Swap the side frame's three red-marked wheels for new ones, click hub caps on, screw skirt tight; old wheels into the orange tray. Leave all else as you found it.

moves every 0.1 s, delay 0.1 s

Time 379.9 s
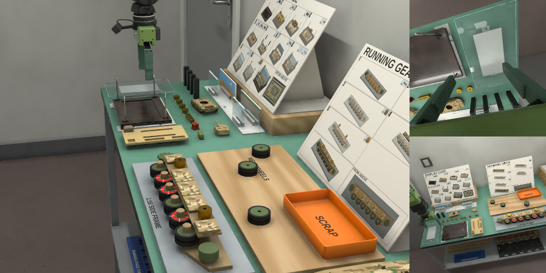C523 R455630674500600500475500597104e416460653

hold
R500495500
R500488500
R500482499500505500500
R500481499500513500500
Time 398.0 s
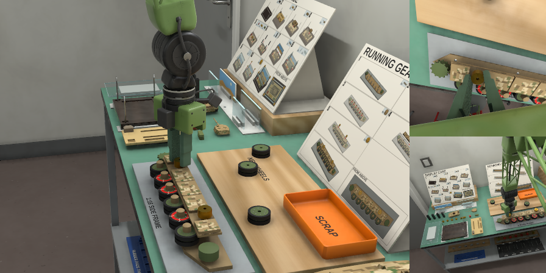C523 R485636524500600500576500435024e455462514

R500500500500461500500
R500500500500461500500
R500500500500461500500
R500500500500461500500
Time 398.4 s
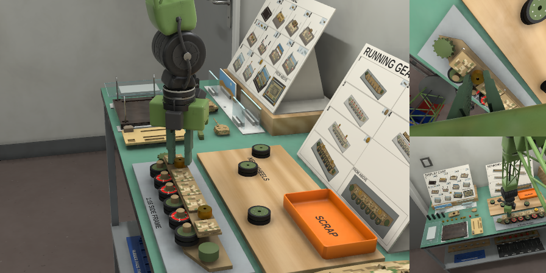C523 R485636524500600500599500490024e455462514

R500500500500461500500
R500500500500461500500
R500500500500462500500
R500500500500462500500
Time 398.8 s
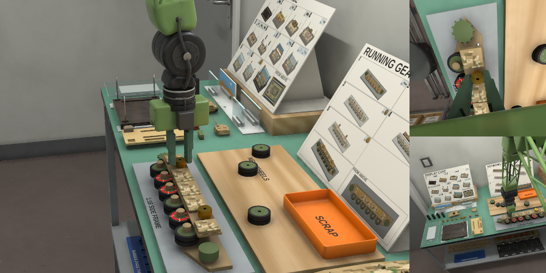C523 R485636524500600500588500548024e455462514

R500500500500461500500
R500500500500461500500
R500500500500461500500
R500500500500461500500
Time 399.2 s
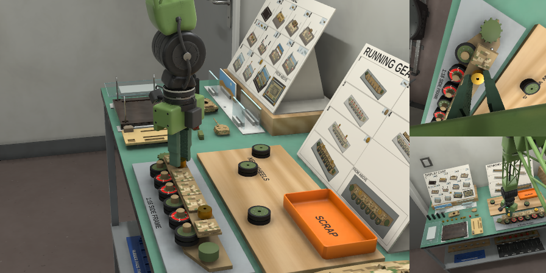C523 R485636524500600500552500585024e455462514

R500500500500461500500
R500500500500461500500
R500500500500461500500
R500500500500461500500
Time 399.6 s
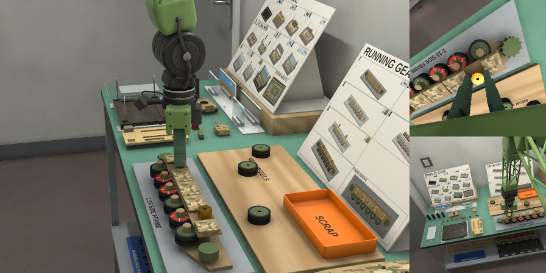C523 R485636524500600500487500599024e455462514

R500500500500461500500
R500500500500461500500
R500500500500461500500
R500500500500462500500
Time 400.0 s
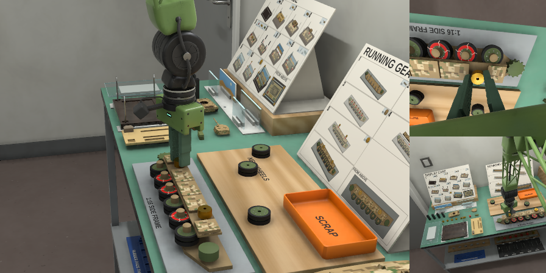C523 R485636524500600500439500579024e455462514

R500500500500462500500
R500500500500461500500
R500500500500461500500
R500500500500461500500
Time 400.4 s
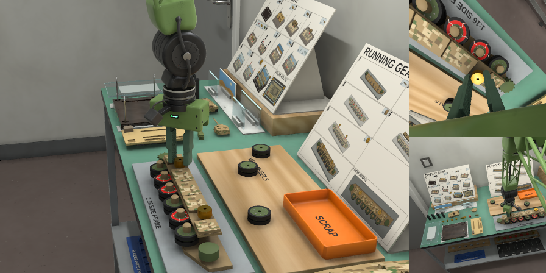C523 R485636524500600500403500524024e455462514

R500500500500461500500
R500500500500461500500
R500500500500461500500
R500500500500461500500
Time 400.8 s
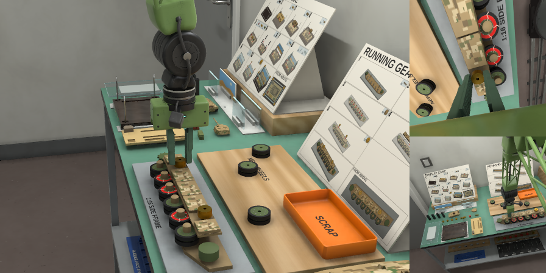C523 R485636524500600500406500465024e455462514

R500500500500461500500
R500500500500461500500
R500500500500461500500
R500500500500461500500
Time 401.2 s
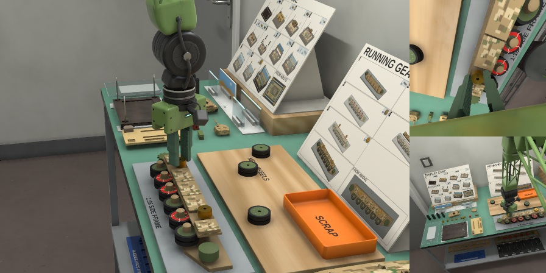C523 R485636524500600500443500418024e455462514

R500500500500462500500
R500500500500462500500
R500500500500464500500
R500500500500477500500
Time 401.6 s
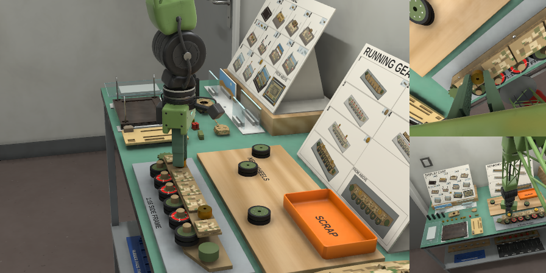C523 R485636524500600500498500400024e455462514

hold
hold
hold
R500500500500509500510
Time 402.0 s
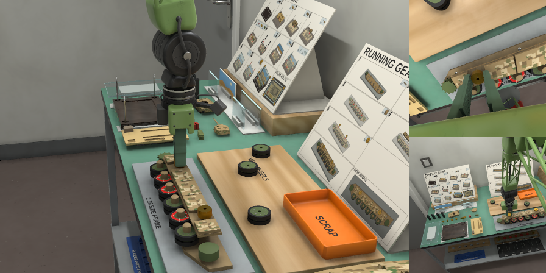C523 R485636524500600500512500401024e455462514

R500500500500518500500
R500500500500527500500
R500500500500535500500
R500500500500539500500
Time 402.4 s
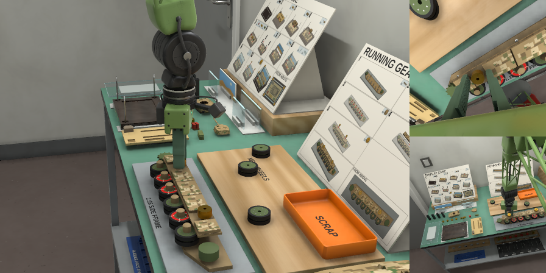C523 R485636524500600500479500402034e455462514

R500500500500539500500
R500500500500539500500
R500500500500539500500
R500500500500539500500
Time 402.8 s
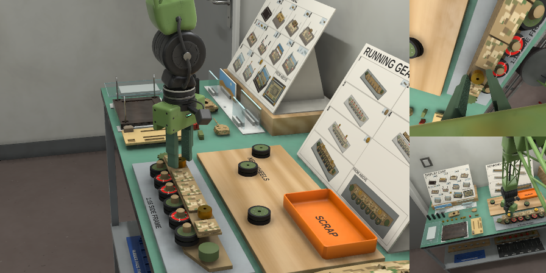C523 R485636524500600500427500431034e455462514

R500500500500538500500
R500500500500538500500
R500500500500539500500
R500500500500539500500
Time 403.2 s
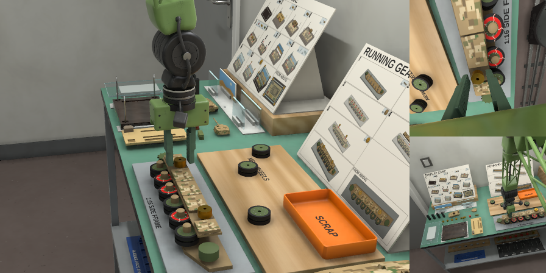C523 R485636524500600500401500484034e455462514

R500500500500539500500
R500500500500539500500
R500500500500539500500
R500500500500539500500
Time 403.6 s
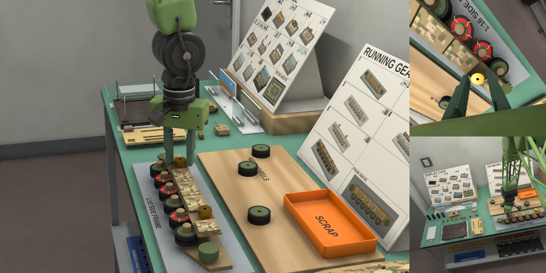C523 R485636524500600500410500543034e455462514

R500500500500538500500
R500500500500538500500
R500500500500539500500
R500500500500539500500
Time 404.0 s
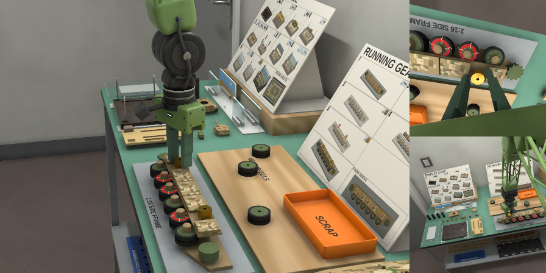C523 R485636524500600500450500586034e455462514

R500500500500539500500
R500500500500539500500
R500500500500539500500
R500500500500538500500
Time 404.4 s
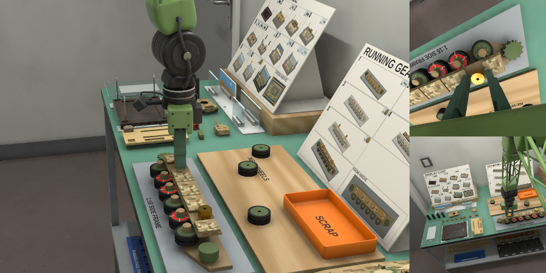C523 R485636524500600500508500600034e455462514

R500500500500538500500
R500500500500539500500
R500500500500539500500
R500500500500539500500
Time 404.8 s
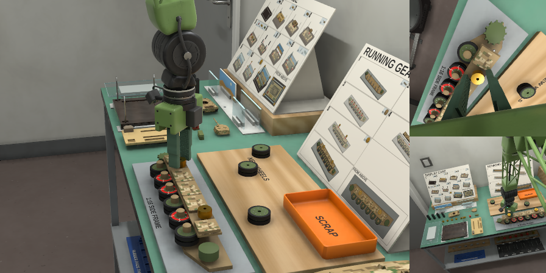C523 R485636524500600500563500578034e455462514

R500500500500539500500
R500500500500539500500
R500500499500538500500
R500500499500538500500
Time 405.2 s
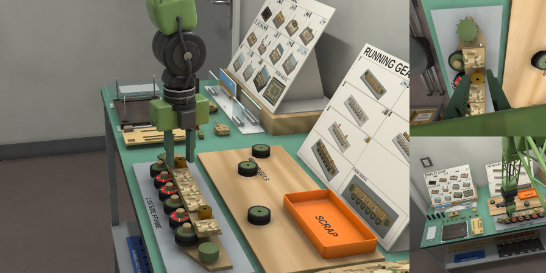C523 R485636524500600500596500529034e455462514

R500500500500539500500
R500500501500539500500
R500500500500539499500
R500500500500539500500
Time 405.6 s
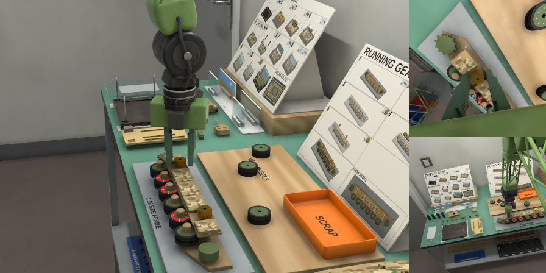C523 R485636524500600500595500470034e455462514

R500500500500539500500
R500500500500539500500
R500500500500536500500
R500500500500522500500
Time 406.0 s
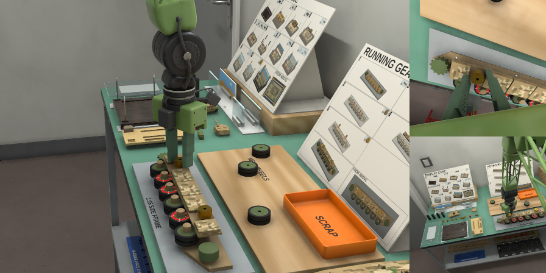C523 R485636524500600500562500421034e455462514

hold
hold
R500500500500491500466
R500500500500482500500
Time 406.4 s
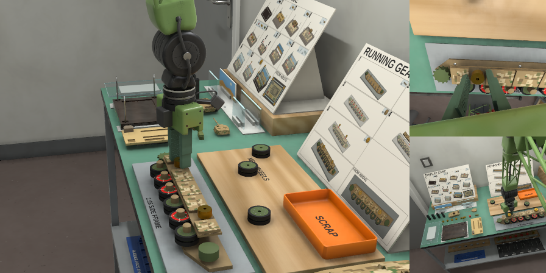C523 R485636524500600500553500415034e455462514

R500500500500473500500
R500500500500465500500
R500500500500461500500
R500500500500461500500
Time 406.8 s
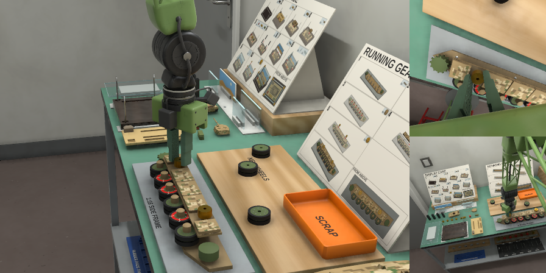C523 R485636524500600500585500447023e455462514

R500500500500461500500
R500500500500461500500
R500500500500461500500
R500500500500461500500
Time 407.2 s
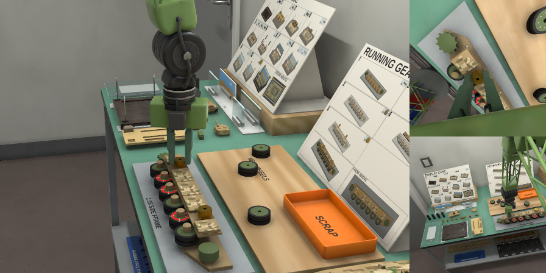C523 R485636524500600500600500497022e455462514

R500500500500462500500
R500500500500462500500
R500500500500461500500
R500500500500461500500
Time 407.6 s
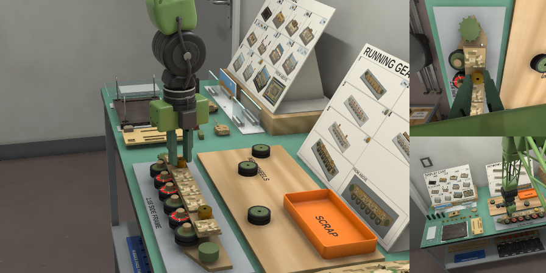C523 R485636524500600500584500554022e455462514

R500500500500461500500
R500500500500461500500
R500500500500461500500
R500500500500461500500
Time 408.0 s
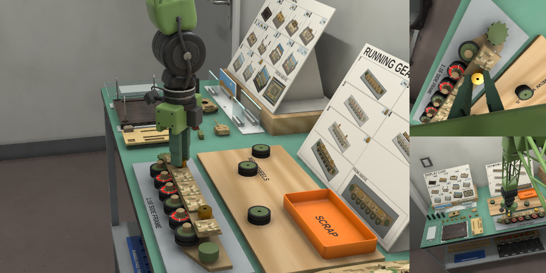C523 R485636524500600500532500595022e455462514

R500500500500462500500
R500500500500462500500
R500500500500461500500
R500500500500461500500
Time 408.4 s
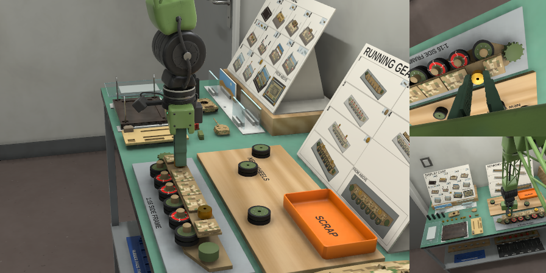C523 R485636524500600500473500596022e455462514

R500500500500461500500
R500500500500461500500
R500500500500461500500
R500500500500461500500
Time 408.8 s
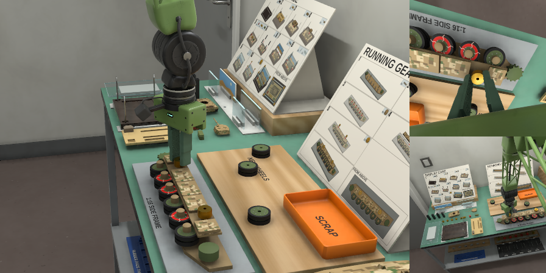C523 R485636524500600500423500564022e455462514

R500500500500462500500
R500500500500462500500
R500500499500461500500
R500500499500461500500
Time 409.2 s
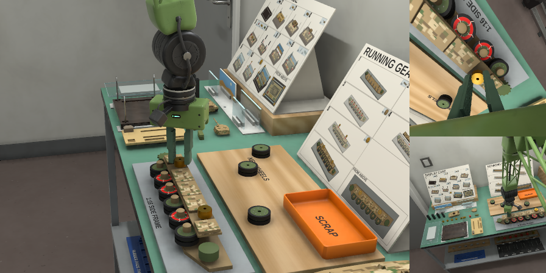C523 R485636524500600500400500510022e455462514

R500500500500461500500
R500500500500461500500
R500500500500461500500
R500500499500461500500
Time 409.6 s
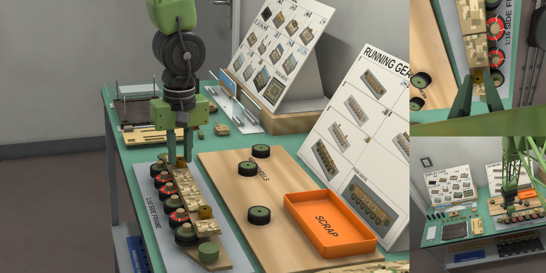C523 R485636524500600500413500452022e455462514

R500500499500461500500
R500500500500462500500
R500500500500462500500
R500500500500461500500
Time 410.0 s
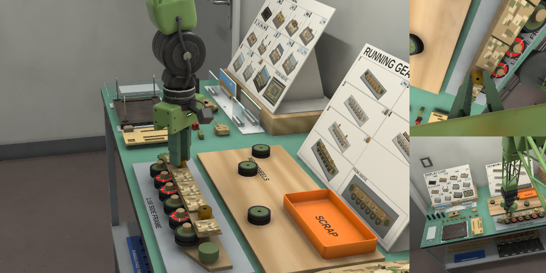C523 R485636524500600500455500411022e455462514

R500500500500461500500
R500500500500464500500
R500500500500478500500
R500500500500493500500
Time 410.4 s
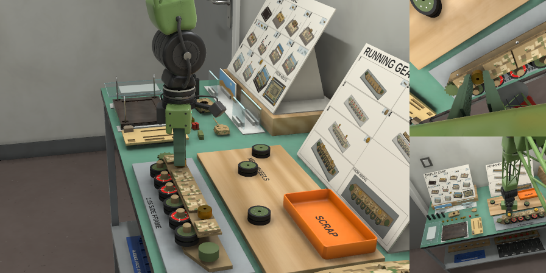C523 R485636524500600500508500400022e455462514

R500500500500499500500
hold
R500500500500501500511
R500500500500508500500
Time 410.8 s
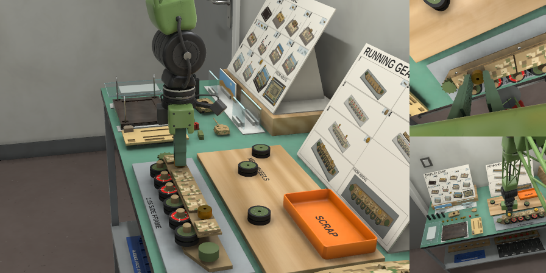C523 R485636524500600500511500401022e455462514

R500500500500517500500
R500500500500528500500
R500500500500536500500
R500500500500538500500
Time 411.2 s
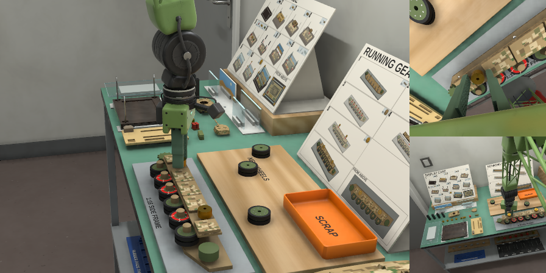C523 R485636524500600500471500404034e455462514

R500500500500538500500
R500500500500539500500
R500500500500539500500
R500500500500539500500
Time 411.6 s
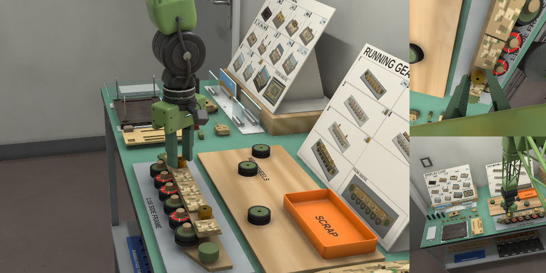C523 R485636524500600500422500438034e455462514

R500500500500539500500
R500500500500539500500
R500500500500538500500
R500500500500538500500
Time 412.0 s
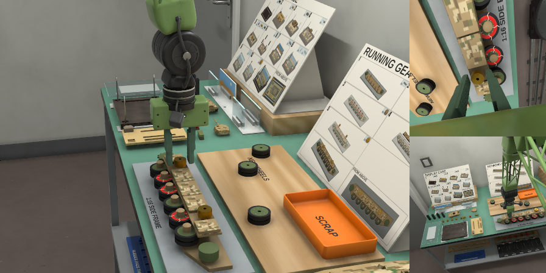C523 R485636524500600500400500493034e455462514

R500500500500539500500
R500500500500539500500
R500500500500539500500
R500500500500539500500
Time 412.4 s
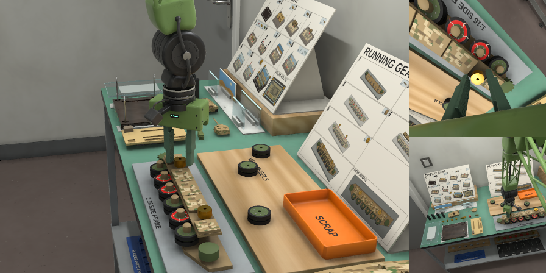C523 R485636524500600500414500550034e455462514

R500500500500539500500
R500500500500539500500
R500500500500538500500
R500500500500538500500
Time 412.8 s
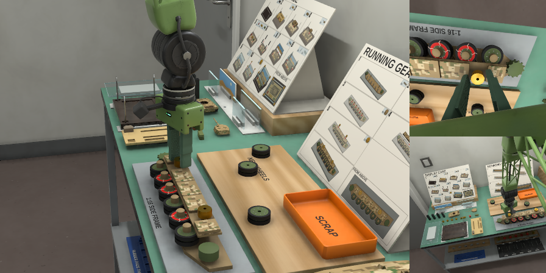C523 R485636524500600500457500590034e455462514

R500500500500539500500
R500500500500539500500
R500500500500539500500
R500500500500539500500
